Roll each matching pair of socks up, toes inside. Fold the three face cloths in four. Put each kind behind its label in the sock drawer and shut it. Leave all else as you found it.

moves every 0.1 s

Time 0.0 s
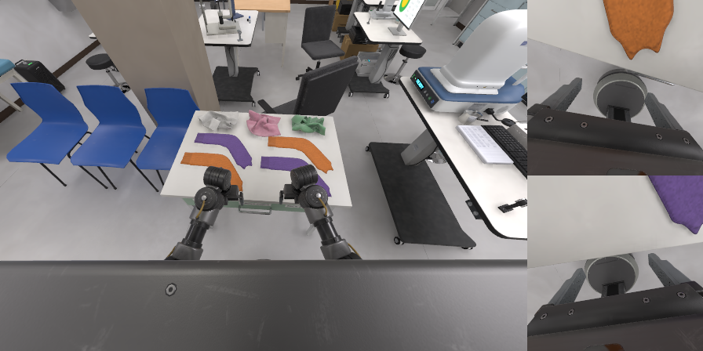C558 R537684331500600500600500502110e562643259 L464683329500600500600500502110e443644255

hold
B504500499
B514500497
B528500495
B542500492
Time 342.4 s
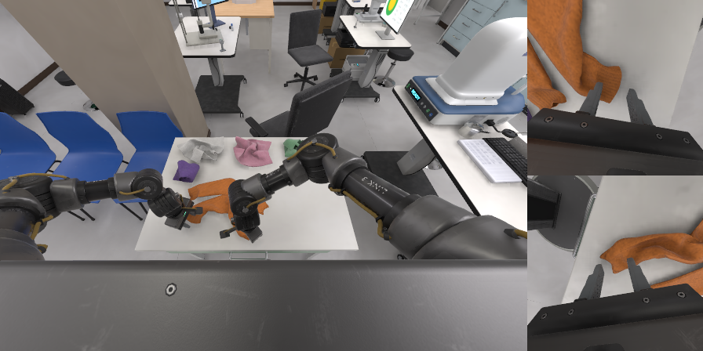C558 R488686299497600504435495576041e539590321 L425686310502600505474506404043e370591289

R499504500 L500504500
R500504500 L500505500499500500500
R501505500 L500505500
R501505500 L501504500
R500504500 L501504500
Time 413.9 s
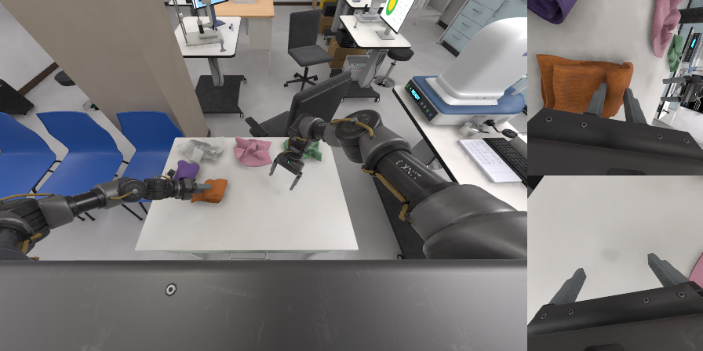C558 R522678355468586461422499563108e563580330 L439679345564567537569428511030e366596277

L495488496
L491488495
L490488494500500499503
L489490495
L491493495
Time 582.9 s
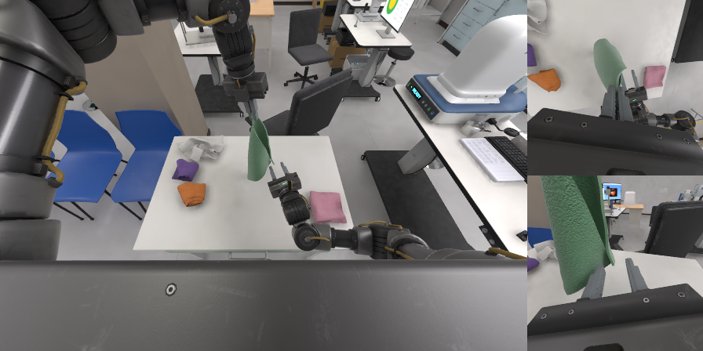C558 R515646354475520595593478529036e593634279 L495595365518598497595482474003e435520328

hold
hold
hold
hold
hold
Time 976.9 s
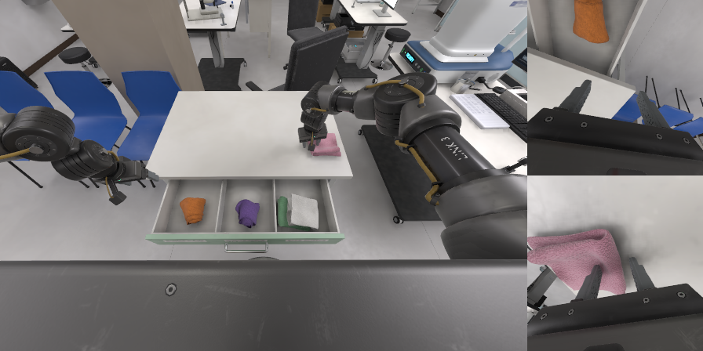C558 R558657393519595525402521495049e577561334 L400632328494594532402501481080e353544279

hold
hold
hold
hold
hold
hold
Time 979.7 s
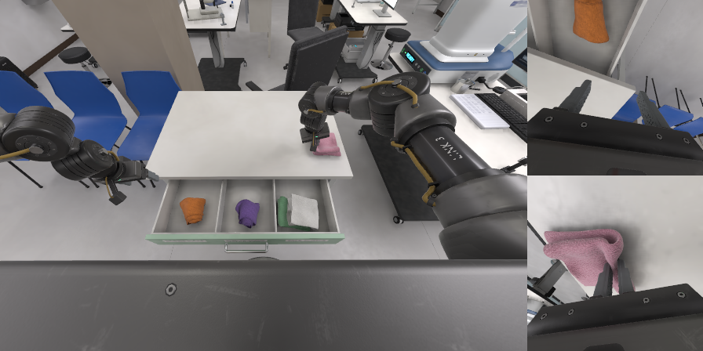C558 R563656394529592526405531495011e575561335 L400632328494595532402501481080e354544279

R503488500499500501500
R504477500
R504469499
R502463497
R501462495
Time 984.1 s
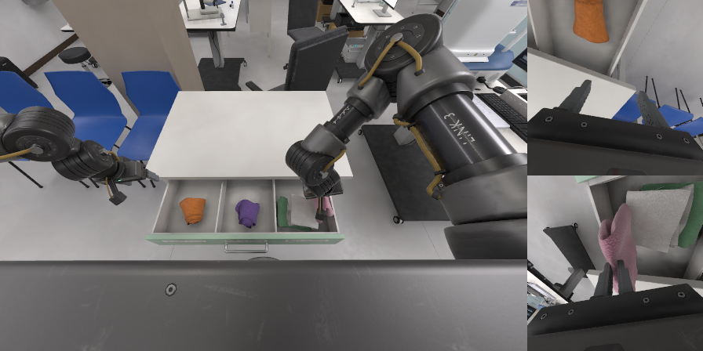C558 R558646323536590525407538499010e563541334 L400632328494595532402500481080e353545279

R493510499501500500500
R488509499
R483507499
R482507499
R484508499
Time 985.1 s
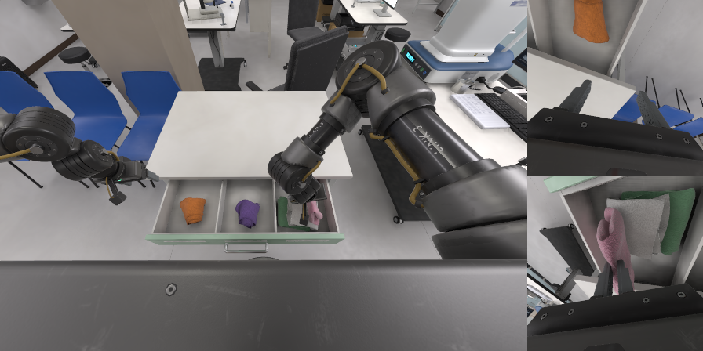C558 R548653322536590525407537499010e553548334 L400632327494595532402500481080e353545279

hold
hold
hold
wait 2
R496502500
R492504500
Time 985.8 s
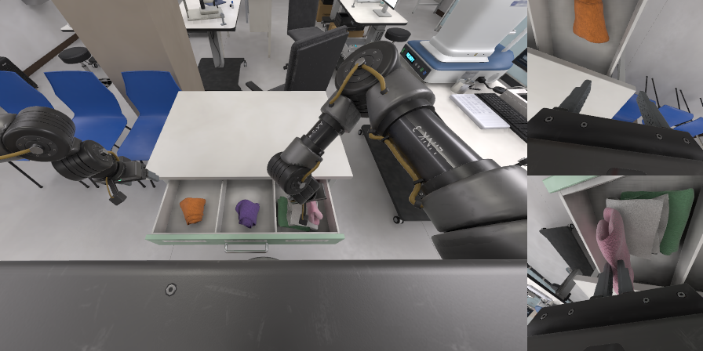C558 R547653322536590525407537499010e553548334 L400632328494595532402500481080e353545279

R488508499499500499500
R486510499
R485513498
R485514499
R486516499500500502500
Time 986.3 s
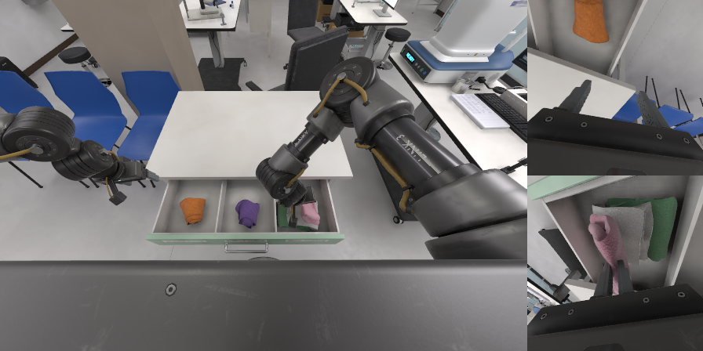C558 R540659321537590524408538498010e547554332 L400632327494595532402500481080e353545279

R487516499500500503500
R487517500500500504500
R487518500501500505500e498512499
R488518500501500507500e503511500
R488518499500500509500
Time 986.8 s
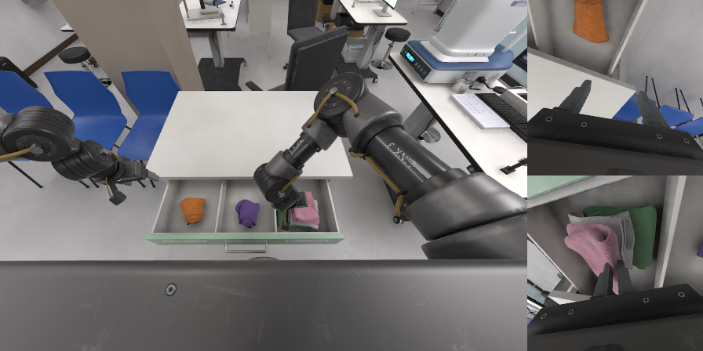C558 R534668321529592525405530498010e546560332 L400632327494595532402501481080e354544279

R491515500500500509500
R493512500500500508500
hold
hold
R499500500500500501500
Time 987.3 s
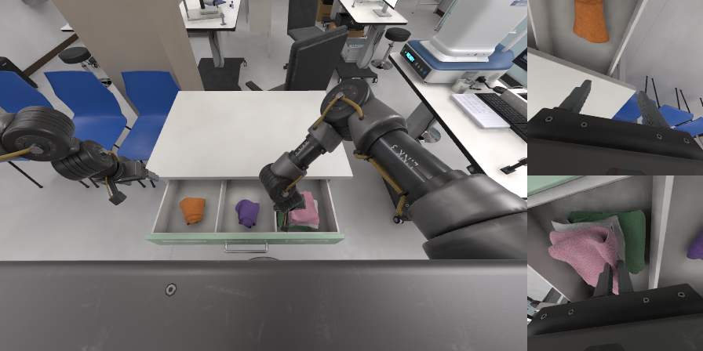C558 R531672321521595525402522498010e550564332 L400632327494595532402500481080e353544279

R500500500
hold
R499502500500500502500
R497506500500500503500e509509500
R495510499500500505500e514514500
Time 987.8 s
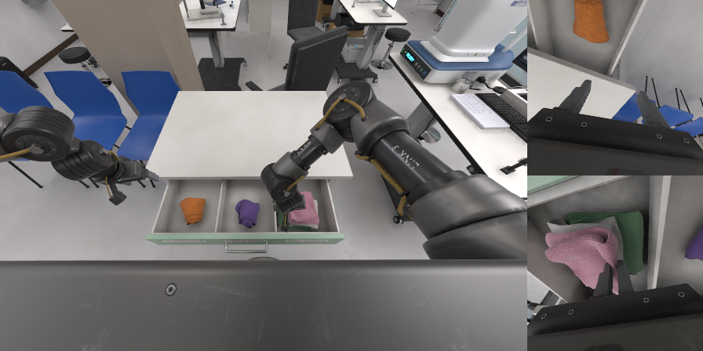C558 R531673321518595524402519498010e552565332 L400632328494595532402501481080e354544279

R496512499500500506500e520517500
R497509500500500505510e517513500
R499505500500500503506
hold
hold
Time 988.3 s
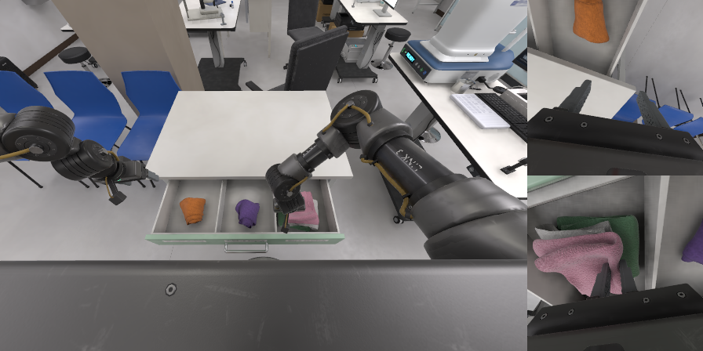C558 R529676321513596524401514498016e558570332 L400632328494595532402500481080e353544279

hold
hold
R500500500500500500507
hold
R500500500
hold
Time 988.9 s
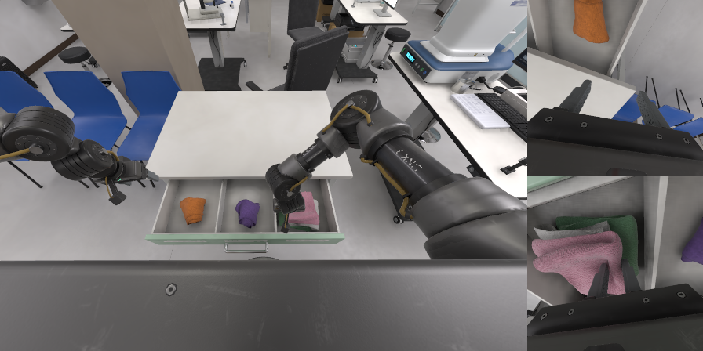C558 R529676321513596524401514498023e558570332 L400632328494595532402501481080e354544279

R501500500500500500508
hold
hold
hold
R500500500500500500507
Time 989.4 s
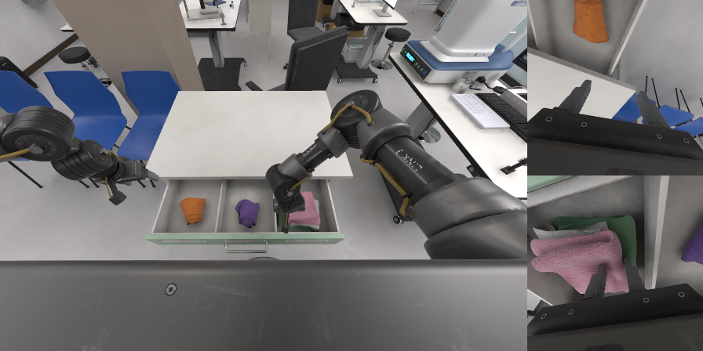C558 R530676321513596524401514498031e558570332 L400632328494595532402500481080e354544279

hold
hold
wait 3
R500494500
R500485500
R498475500500500502500
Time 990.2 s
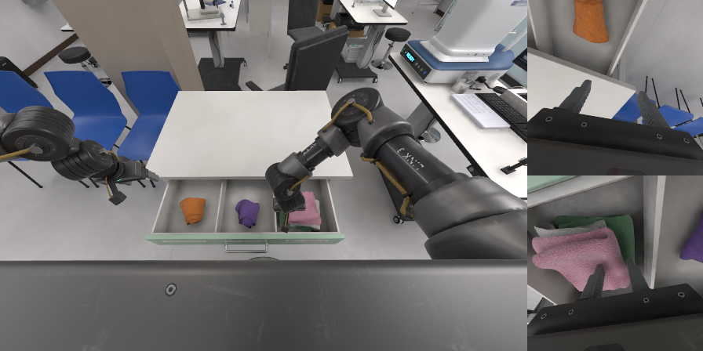C558 R529674321513596524401514498038e557568333 L400632327494595532402500481080e353544279

R497468500500500503500
R497464500500500504500
R497465500500500505500
R497471499499500505500
R497479499499500504500
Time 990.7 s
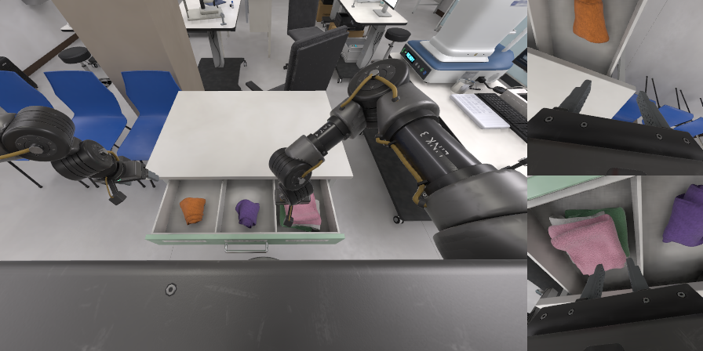C558 R528657321506597524400507498038e562555335 L400632328494595532402501481080e353544279

R498488500
hold
hold
hold
R494501493499500502500
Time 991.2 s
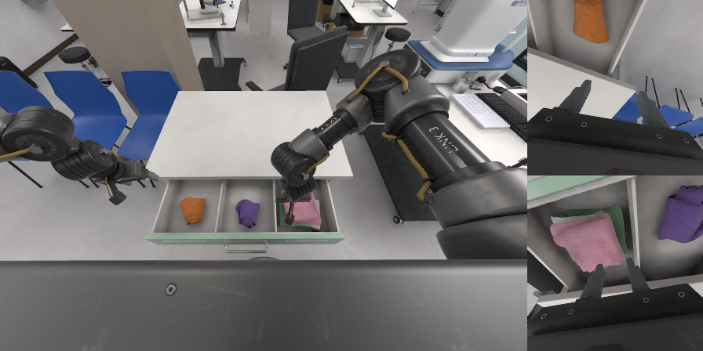C558 R527654321504597524400505498038e564552335 L400632327494595532402500481080e354544279

R487501486498500505497e495502500
R477501477496500509500
R472501472495501511500
R469502467494501512496
R471503465494501512500
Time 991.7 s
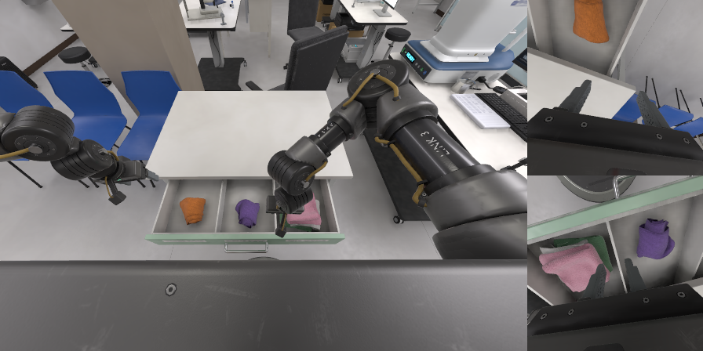C558 R517655309491598517400491499034e561556335 L400631328494595532402501481080e354544279

R471503462493502511500
R472504459491504510500
R474504459490504510500
R478505462491504510500e497523496
R484506467492507509497
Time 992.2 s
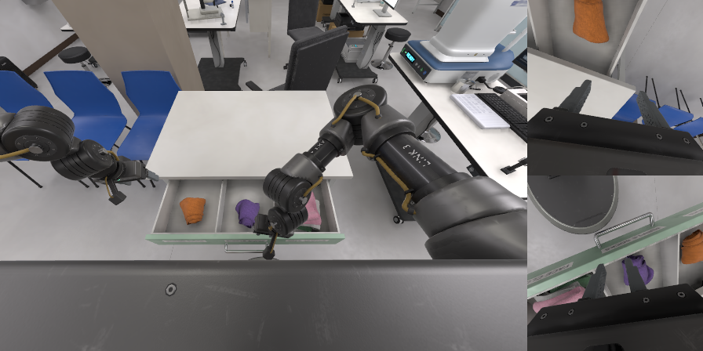C558 R503657288473596503404473509034e557567333 L400631328494595532402501481080e354544279

R489507474494510509497
R492508479496514508500
R494510481497516508500
R494511482498516508500
R495513484498516508500
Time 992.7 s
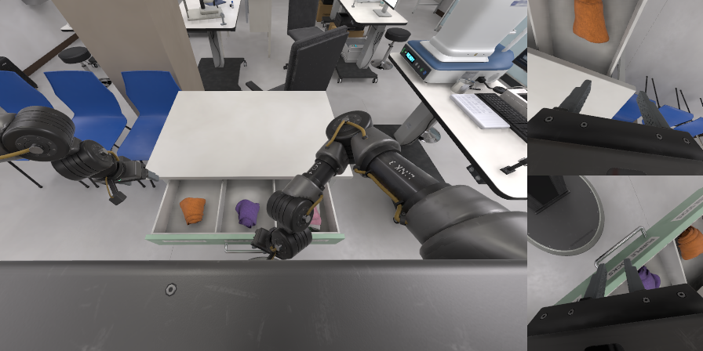C558 R499662278461592506414461533031e557580329 L400632328494595532402501481080e354544279

R496513487498516508500
R496513490498516507500
R496512493499516507500
R495511496499517507500
R497511499501517506500
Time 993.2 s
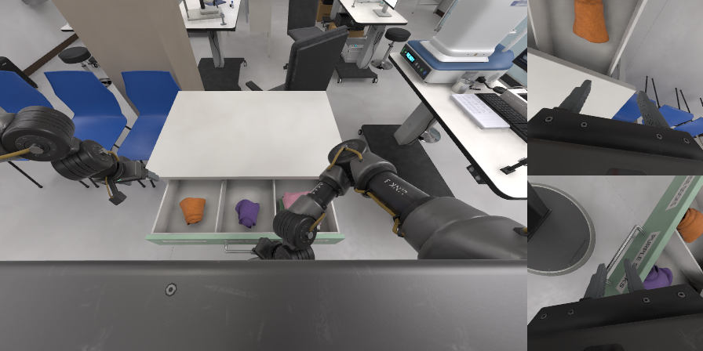C558 R497668274454587514430454555031e562597323 L400632328494595532402501481080e353544279

R497510501503517505500
R496510501504517505500e505542469
R496510501504518504500e513555459
R498510501503518504500e515548458
R499510502504517504497
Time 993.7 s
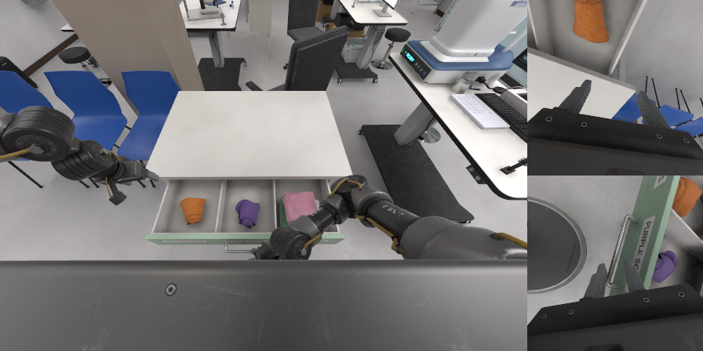C558 R496673275454583532453446570031e568617308 L400632328494595532402501481080e354544279

R498510502504517504500
R498509502504517504497
R498509502504518504500
R499509501504518504500
R499509501504518504500
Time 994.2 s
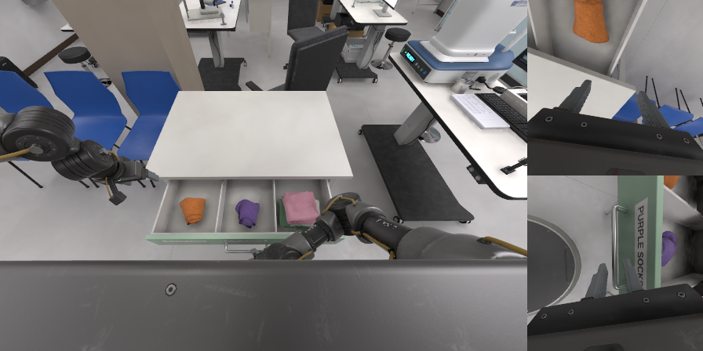C558 R495678276462576552482439577028e565626298 L400632328494595532402500481080e353544279

R500508502503517504500
R500506502503513503500
R500505501502510503500
hold
R500501500501502501500
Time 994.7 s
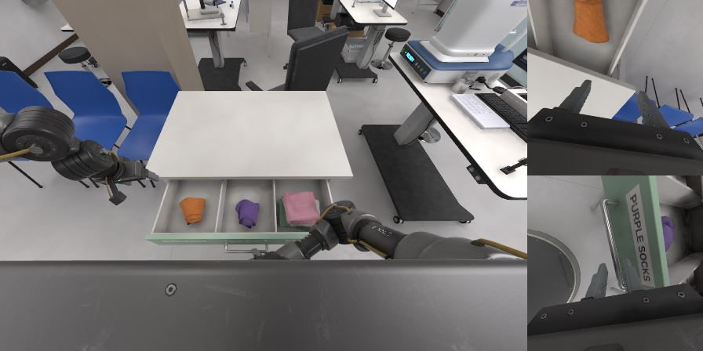C558 R495681277468573561498435576028e562629293 L400632328494595532402500481080e354544279

hold
hold
hold
R500501500
R499503502
R498504504
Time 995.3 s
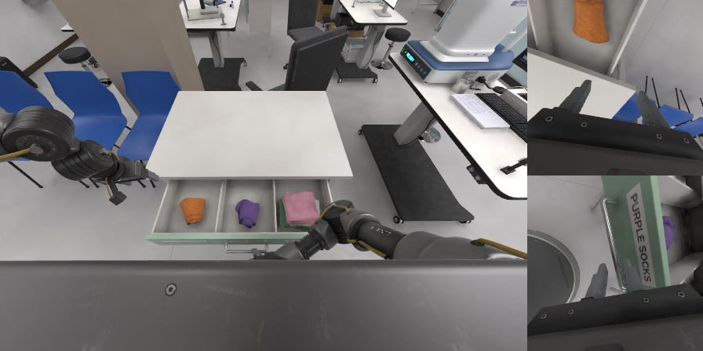C558 R494681277468572561499435576028e561629293 L400632328494595532402500481080e353544279

R498504504499500500500
R498504504
R499504504
R498504504500500499497
R498504504
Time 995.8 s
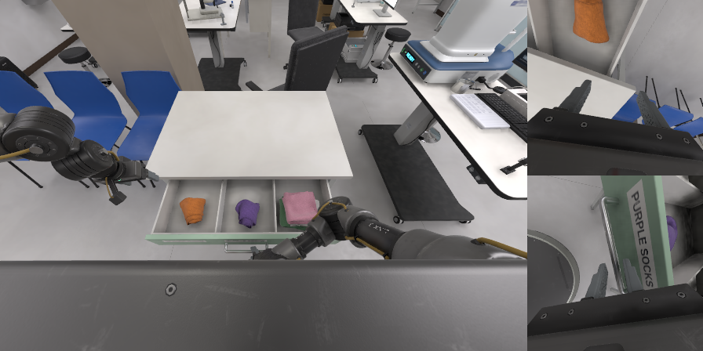C558 R493683279469573561498435576028e559627295 L400632328494595532402500481080e353544279

R498504504
R498504504
R498505504
R498504504
R499504504
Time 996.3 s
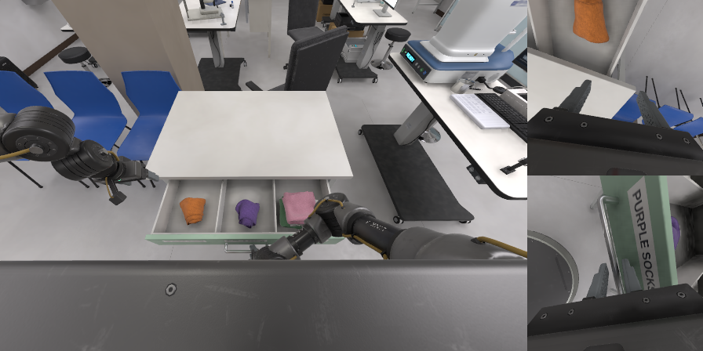C558 R492685281469573561498435576025e556625297 L400632328494595532402500481080e353544279

R499504504
R499503503
hold
hold
R500500500500500500475
hold
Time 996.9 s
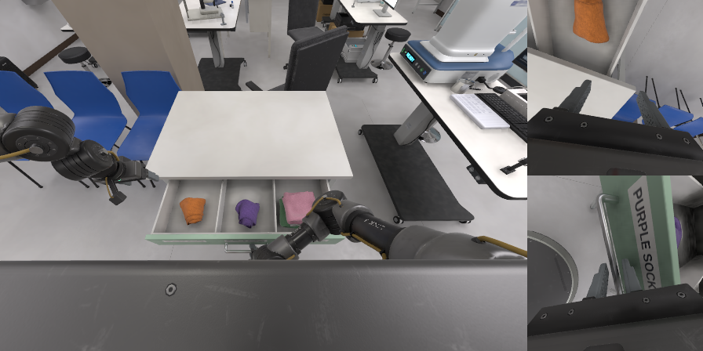C558 R492687282469573561498435576025e555624298 L400632328494595532402500481080e353544279

hold
hold
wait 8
R501500501
R501500505
R501500510502500500500
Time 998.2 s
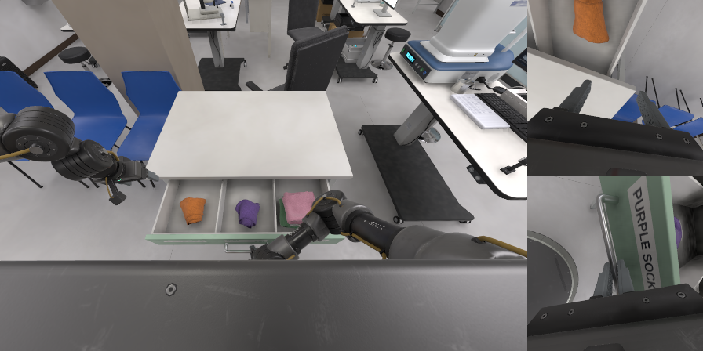C558 R492687283469573561498435576011e555624299 L400632328494595532402501481080e354544279

R501500516503500500500
R501500520504500500500
R501500523505500500500
R501500523505501500500
R501500522504501500500
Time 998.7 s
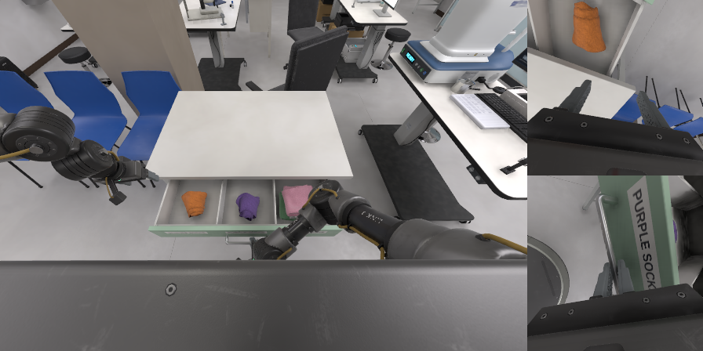C558 R492686291469569565498431573011e551618304 L400632328494595532402501481080e354544279

R501500522504500500500
R501500522
R501501522503500500500
R501501522
R501501521
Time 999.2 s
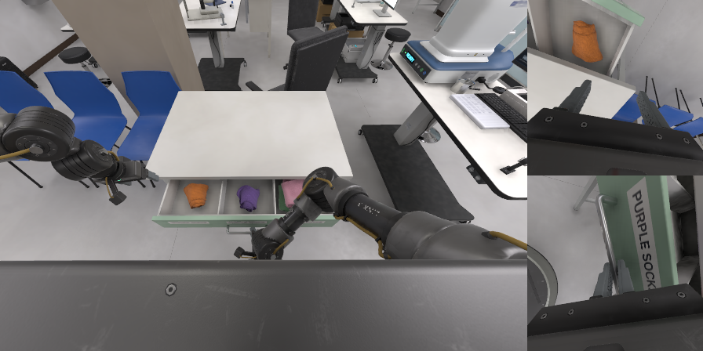C558 R492686300468566568499428569011e546610310 L400632328494595532402500481080e354544279

R501501521500501499500
R501501521
R501501522
R501501522
R501501521
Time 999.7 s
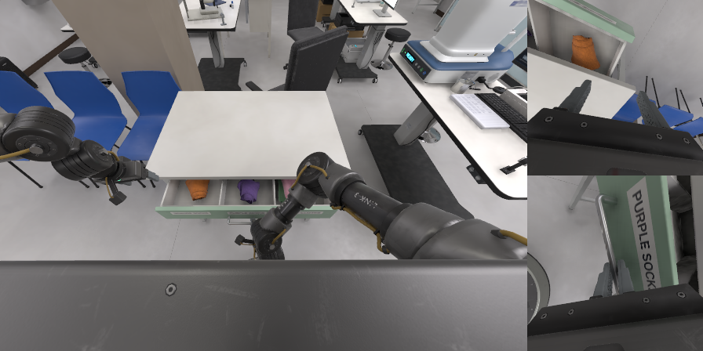C558 R491686311468566568499428569011e541600316 L400632328494595532402500481080e353544279

R501501521
R501501521
R501501521
R502501521
R502501521
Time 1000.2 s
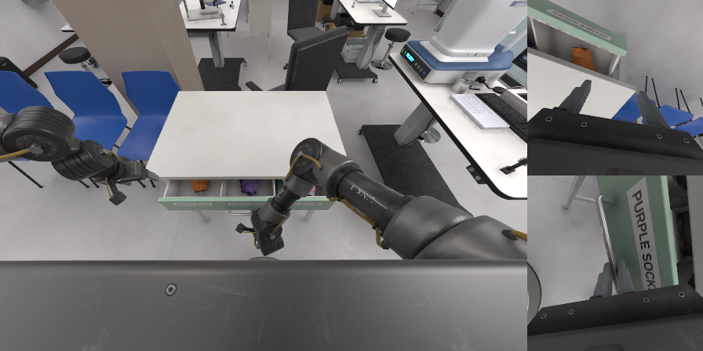C558 R491686321468566568499428569011e535591319 L400632328494595532402500481080e354544279

R502501521
R502501521
R502501520
R502501521
R502501521
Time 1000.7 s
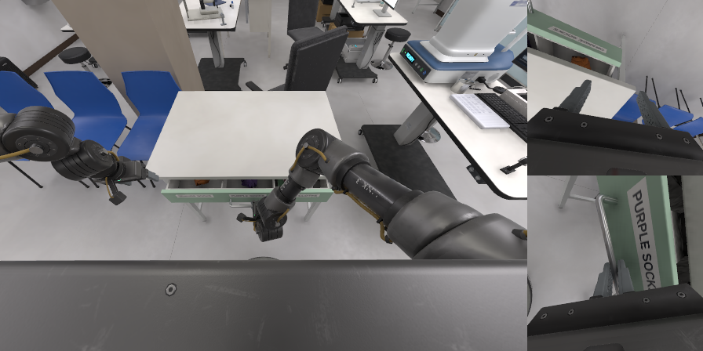C558 R491686331468566568498428569011e540587323 L400632328494595532402500481080e353544279

R502501521
R502501520
R502501520
R502501517
R502501512
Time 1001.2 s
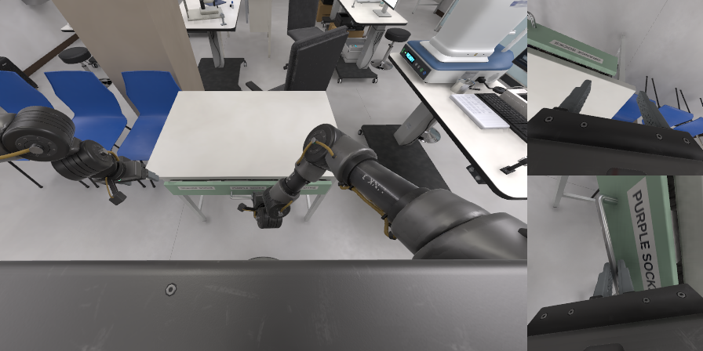C558 R491686340468566568498428569011e544585325 L400632328494595532402501481080e353544279

hold
hold
hold
Re511507500
hold
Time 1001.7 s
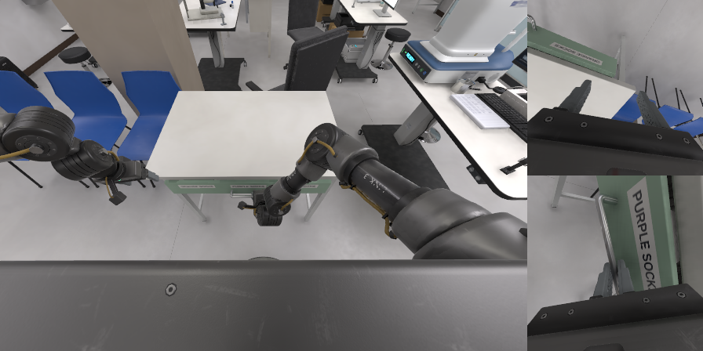C558 R491686341468566568498428569011e546586325 L400632328494595532402501481080e354544279

hold
R502501501
R502501503e505502500
R502501505e507503500
R502501506e508504500
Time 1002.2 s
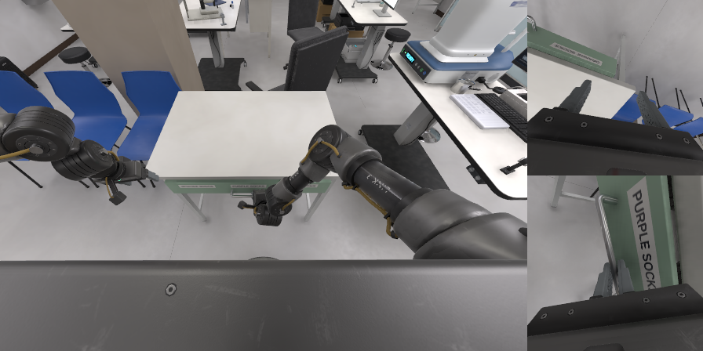C558 R491686342469566568498428569011e548587325 L400632328494595532402501481080e354545279

R502501506e508504500
R502501506e508504500
R502501506e508504500
R502501506e509504500
R502501506500500500500e508504500
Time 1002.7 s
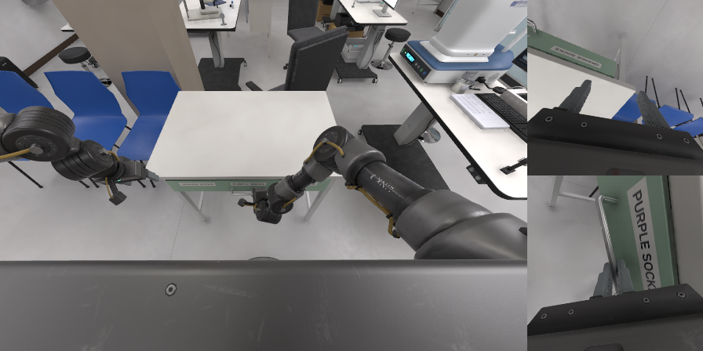C558 R491686344469566568498428569011e551588325 L400632328494595532402501481080e354544279

R502501506e508504500
R502501505e508504500
R502501506e508504499
R502501506e507504499
R502501505e507504499
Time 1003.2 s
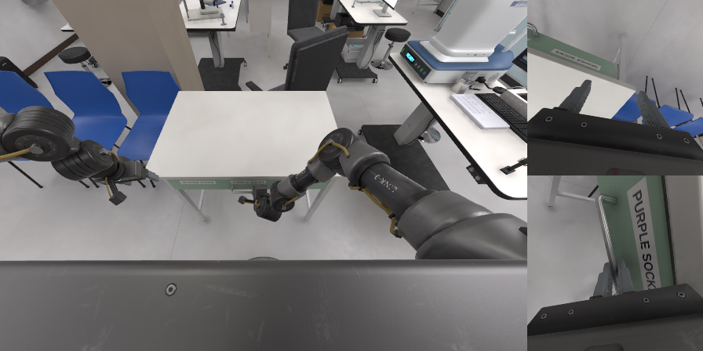C558 R491687347468566568498428569011e555590325 L400632328494595532402501481080e354544279

R502501505e507505499
Re505502500
R500500501500500500500
R501501501
hold
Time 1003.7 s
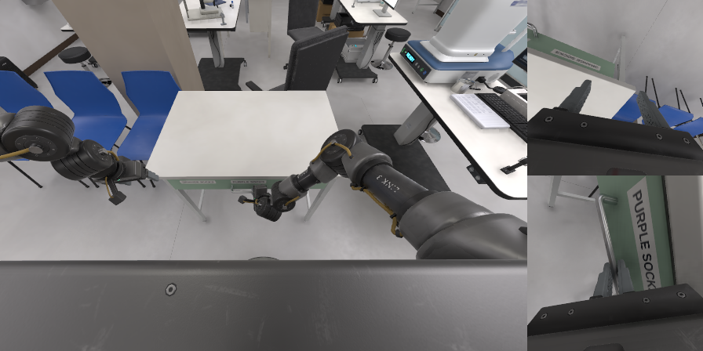C558 R491686347468567568498428570011e557591325 L400631327494595532402501481080e354544279

hold
hold
hold
R500500500
hold
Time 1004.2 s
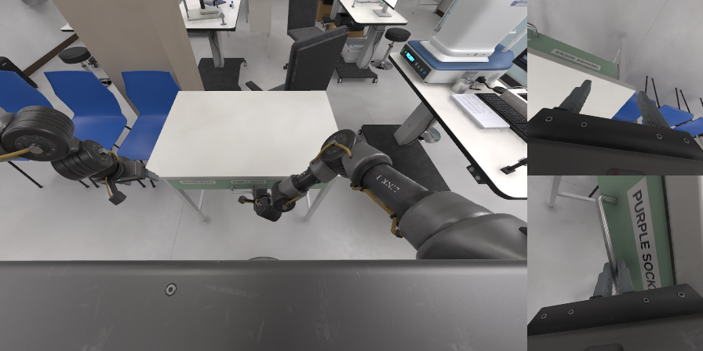C558 R491686347468566568498428570011e557591325 L400631328494595532402501481080e354544279

hold
hold
R500500500500500500514
hold
hold
hold
R500500500
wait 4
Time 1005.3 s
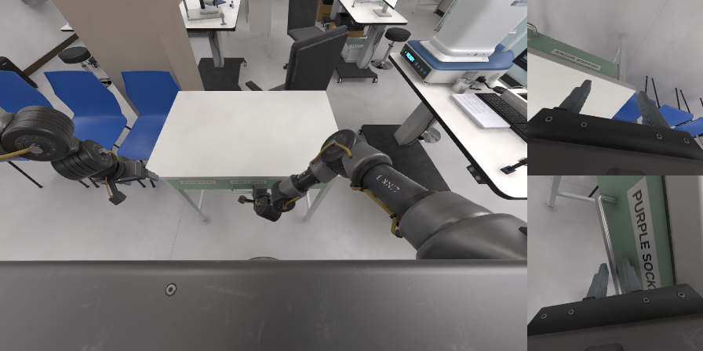C558 R491686347468566568498428570025e557591325 L400631328494595532402500481080e353544279

R502497496
R505492491500501500512e513502500
R509485484e519500502
R513479478500500500531e519496504
R516474474e516489506
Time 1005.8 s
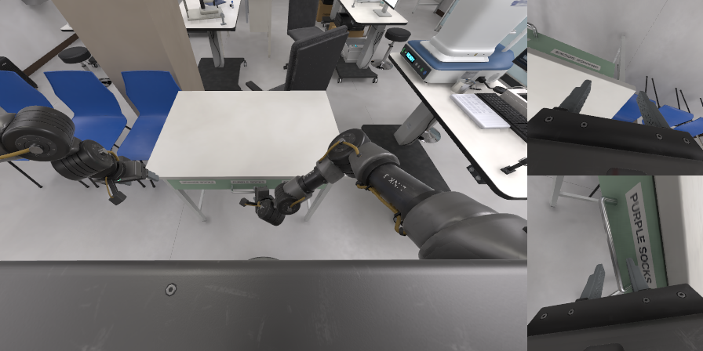C558 R493682342469567568499428570038e562590326 L400632327494595532402500481080e353544279

R519474473501500500524
R521475475500500500500
R523476477498500500512
R525477479495500500500
R527478480494500500511
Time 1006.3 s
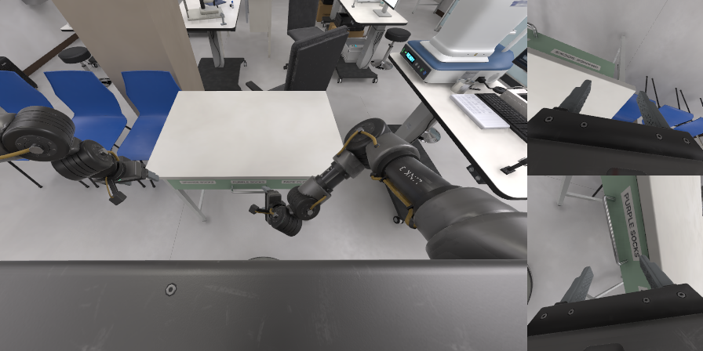C558 R503670330469568567498430571081e574585328 L400632328494595532402501481080e354544279

R529479482494500500500
R531479483495501500511
R528482486496501500500e552510482
R522487490496500500500e547513481
R517490493497500500500e545522471
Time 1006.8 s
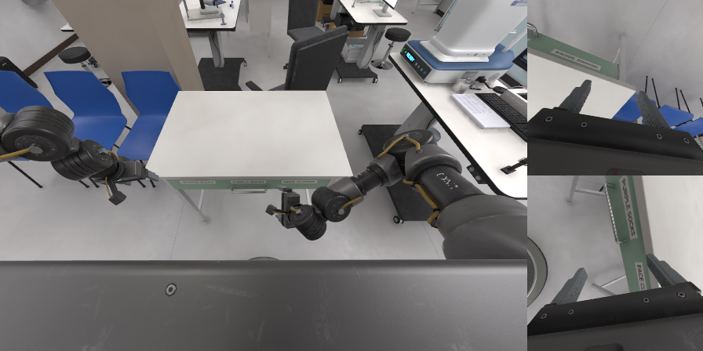C558 R517660322469574560499436577104e599589322 L400631328494595532402501481080e353544279

R512490493497500501500e549541452
R513491494498500501506e551556432
R511491497e537550436
R512492501500500500500e523526459
R510493502499500500500e503523470
